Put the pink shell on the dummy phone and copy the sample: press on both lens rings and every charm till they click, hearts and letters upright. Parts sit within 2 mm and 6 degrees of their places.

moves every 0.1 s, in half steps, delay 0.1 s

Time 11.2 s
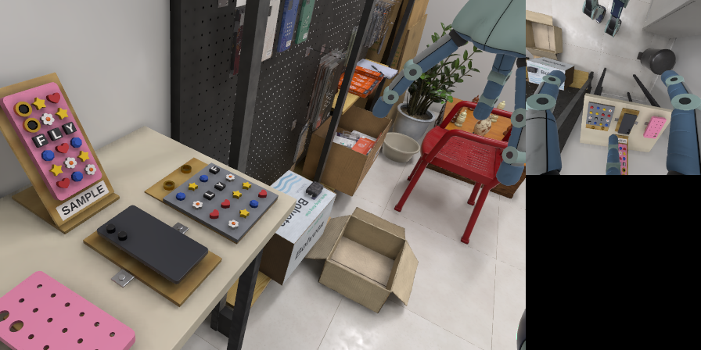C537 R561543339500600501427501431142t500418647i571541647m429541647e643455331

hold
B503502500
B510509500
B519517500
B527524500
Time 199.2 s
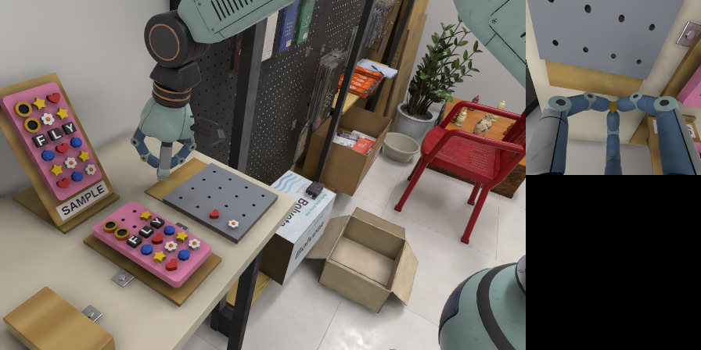C537 R469607386489599502426493434011t500485633i512507633m490506631e545499359

R551498482495528487500
R542498486495524489500
R531498491496518493500
R519498493497510495500i490490491
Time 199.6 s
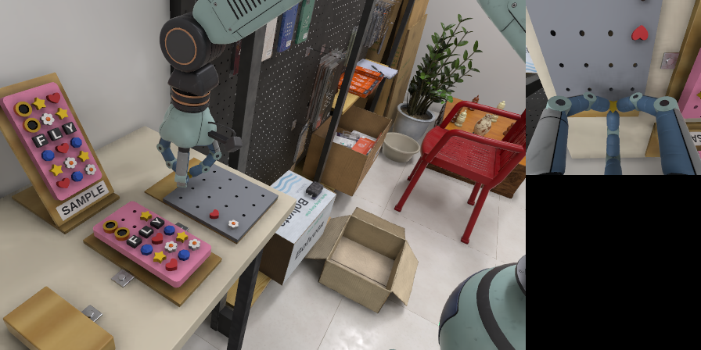C537 R481607382498600501413499451010t500486632i511507633m490505631e548494357

R510498498
hold
hold
hold
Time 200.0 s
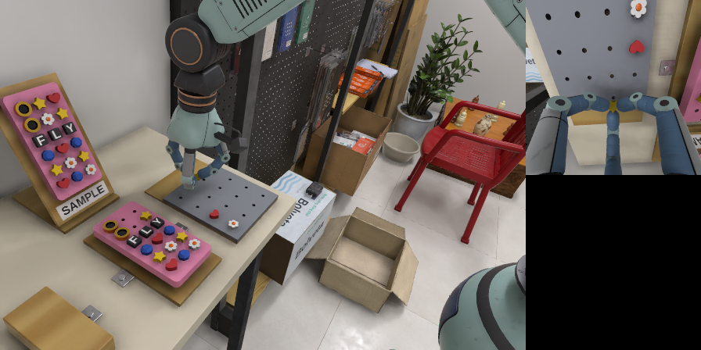C537 R484607382500600500411500455010t500485632i512507633m490505631e549493357

hold
R498510499494500491500
R496522499490500484500m506496496
R496524501493500487500
R499518502
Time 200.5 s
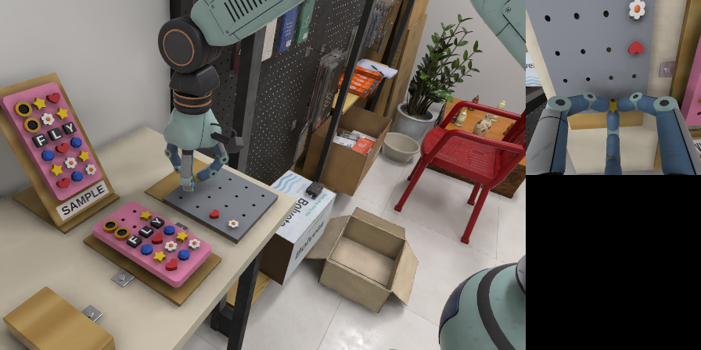C537 R483609381506600496411504455010t500485632i512507633m490505631e546497359

R500510500i491489490m506497496
R500506500
R500504500
hold
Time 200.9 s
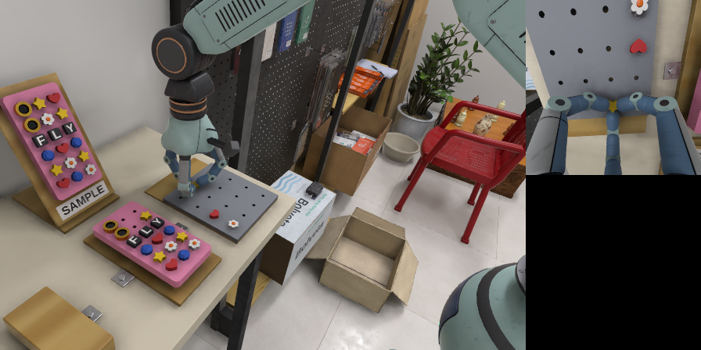C537 R483612381508600495411505455011t500485632i512507633m490505632e544500359

hold
hold
Rt500504497i495494495m503499498
R500498500t500499500i499500500m501500500
Rt500498500i502501500m498501500
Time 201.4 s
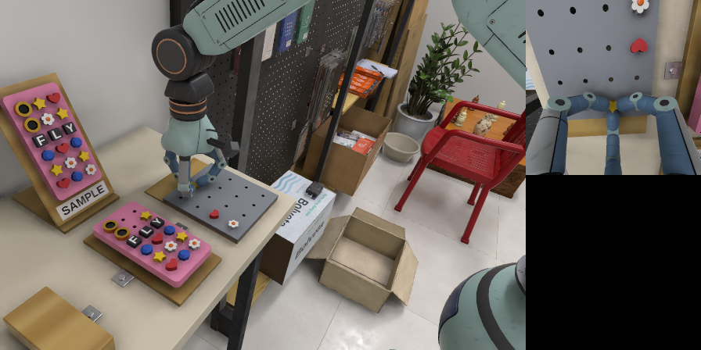C537 R483612382508600495411505455011t500485632i512507633m490505632e544500359

R500498500t500496500i504502500m496502500
R500488500t500494500i506504500m494504500
R500476500t500496500m494504500
R498470500i503502500
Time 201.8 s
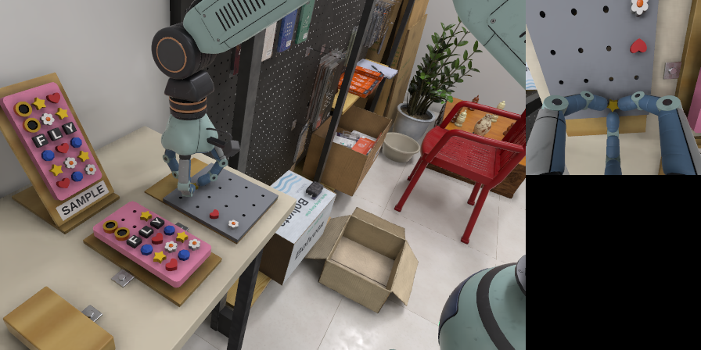C537 R483611382508600495411505455019t500481632i515508633m486507632e545499359

R496470501
R498480500
Rt500501500
hold
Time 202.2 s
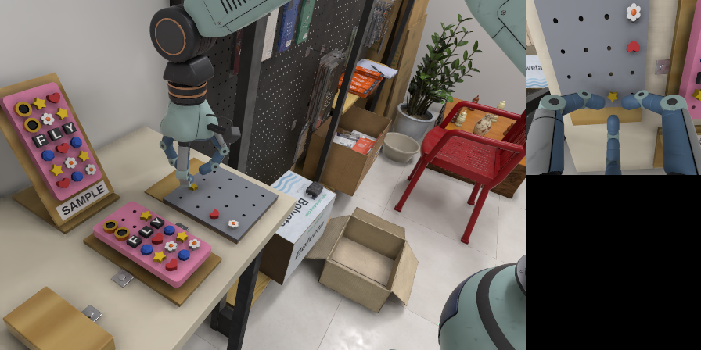C537 R483605382508600495411505455026t500479632i518510633m482510632e546497358

hold
hold
R500490500504502509500t500501500i498499499m502499500
R503480497510502516500t500504498i495497497m505497498
R513478487509498512500t500501500i498499499m502499500
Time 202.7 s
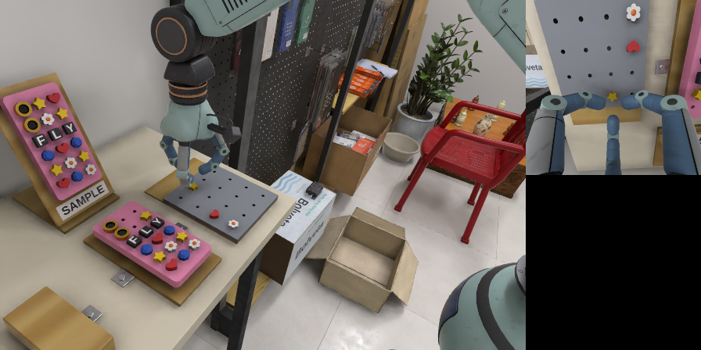C537 R483605382506600496411503456025t500480632i518510633m482510632e547495358

R523486474i501500501m500500501
R531498458500494500500
R540510445500492500500m499501501
R542524445500492500500
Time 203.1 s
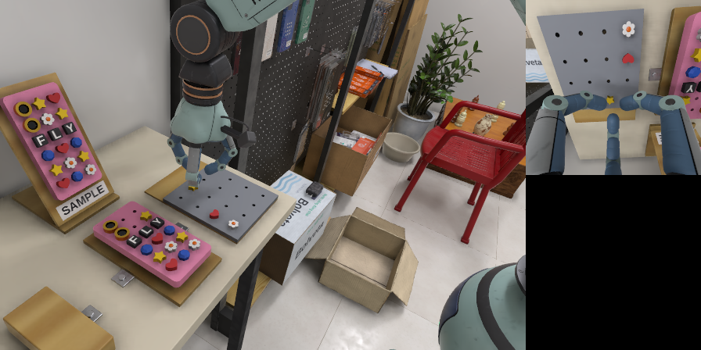C537 R487602376500600500412500453021t500481632i516509632m484509632e552487354

R538530452500494500500
R527530467500496500500
R518524479500496498500
R508514490
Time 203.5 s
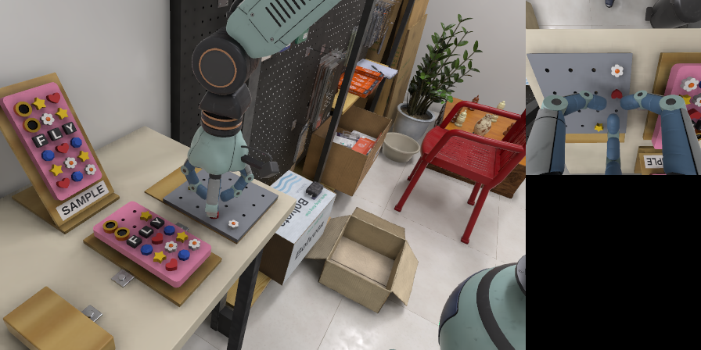C537 R495607366499600500414500449022t500481632i517509633m484509633e554483351

hold
R500500500
hold
hold
R498512499t500505500i496498500m504498500
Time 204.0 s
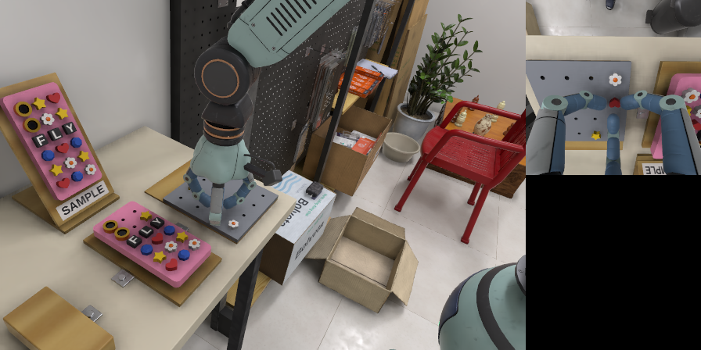C537 R496609365500600500414500448022t500481632i517509633m484509633e554484350

R497520497
R497516497t500505500i495498500m504497500
Rt500504500i495498500m504497500
Rt500504500i496497500m504497500
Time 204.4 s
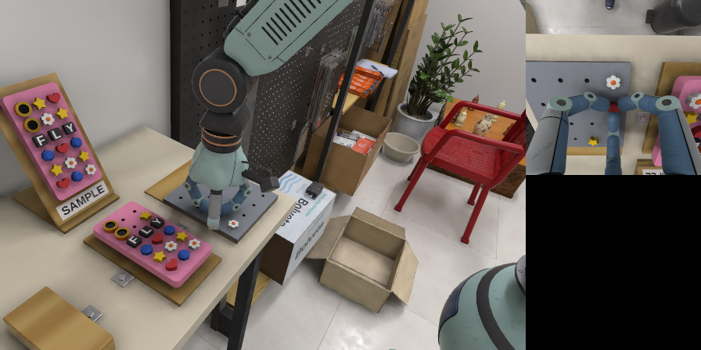C537 R495612364501600500414500448012t500487632i512507633m488507633e552486350

Rt500504500i496497500m505498500
Rt500500499i499499499m501500499
Rt500503497i495497496m505497495
hold
